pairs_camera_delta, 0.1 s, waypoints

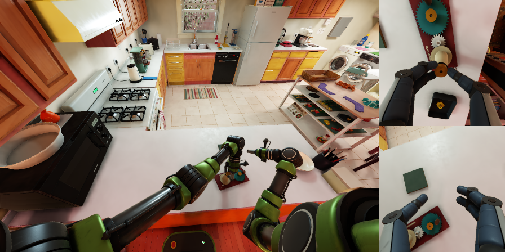R 425 171 818, 8 15 99, 98 15 -10, 56, tips 0 -37 145, 12 37 147, -12 36 147. L 242 295 785, -1 69 72, -1 72 -69, 18, tips 0 18 145, 12 -16 146, -12 -17 146. Base. Camera 1808, 1 -69 -72

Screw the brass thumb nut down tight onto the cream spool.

R: position x=+0 y=+1 z=+0 grip=+1 index index_x=+0 index_y=+0 index_z=+0 middle middle_x=+0 middle_y=+0 middle_z=+0 | L: position x=+1 y=+0 z=+1 rotation rx=+0.3 ry=-13.8 rz=-14.4 grip=+5 thumb thumb_x=+0 thumb_y=+2 thumb_z=+0 index index_x=+0 index_y=-4 index_z=+0 middle middle_x=+0 middle_y=-4 middle_z=+0 | base forward=+0 left=+0 turn_left=+0.0
